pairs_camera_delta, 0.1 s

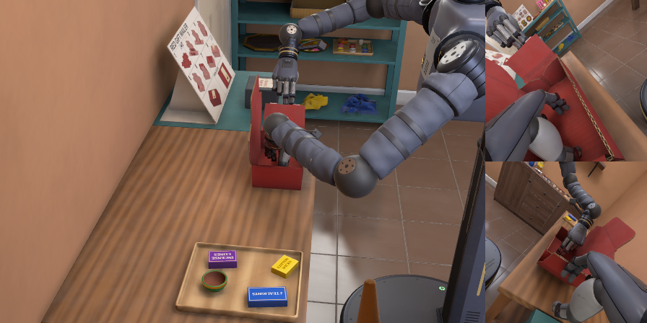R 145 -185 1976, -3 95 32, -14 32 -94, 42, tips 15 17 124, 24 76 126, 6 73 125, -10 40 67, -21 39 60. L 114 26 1808, -1 86 52, -12 51 -85, 64, tips 14 -9 124, 23 -88 125, 6 -88 125, -10 -41 65, -21 -39 58. Base. Camera 1763, 0 -86 -51

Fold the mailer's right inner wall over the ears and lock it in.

R: position x=-7 y=+14 z=-38 rotation rx=-2.3 ry=-0.3 rz=-0.1 grip=+3 thumb thumb_x=+0 thumb_y=-1 thumb_z=+0 index index_x=+0 index_y=+0 index_z=+0 middle middle_x=+0 middle_y=+7 middle_z=+1 ring ring_x=+0 ring_y=+0 ring_z=-1 little little_x=+0 little_y=+0 little_z=-1 | L: position x=+0 y=+11 z=+2 rotation rx=+0.3 ry=+0.2 rz=-0.4 grip=+4 thumb thumb_x=+1 thumb_y=+2 thumb_z=+1 index index_x=+1 index_y=+0 index_z=+0 middle middle_x=+0 middle_y=-1 middle_z=+0 ring ring_x=+0 ring_y=+0 ring_z=-1 little little_x=+1 little_y=+0 little_z=-1 | base forward=+0 left=+0 turn_left=+0.0
